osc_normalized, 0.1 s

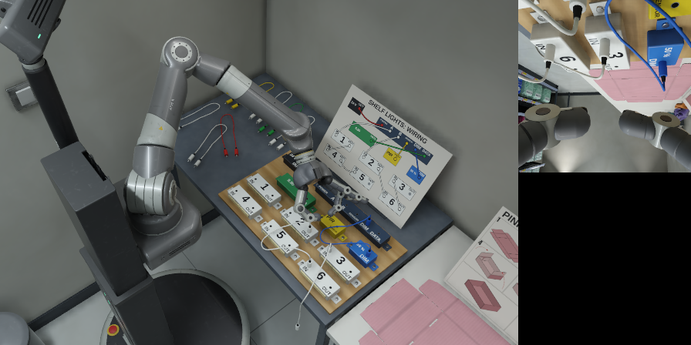R 461 -281 971, -20 -76 -62, 96 -27 1, 23, tips 0 -24 157, 30 125 157, 0 22 160, -30 124 157. Base. Camera -218 -824 2187, 40 51 -76, 78 -62 0

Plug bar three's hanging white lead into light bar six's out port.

[-0.016, -0.007, -0.003, 0.007, -0.063, -0.045, 0.61, 0.000, 0.000, 0.000, 0.000, 0.000, 0.000, 0.000, 0.000, 0.000, 0.000, 0.000, 0.000, 0.000, 0.000, 0.000]
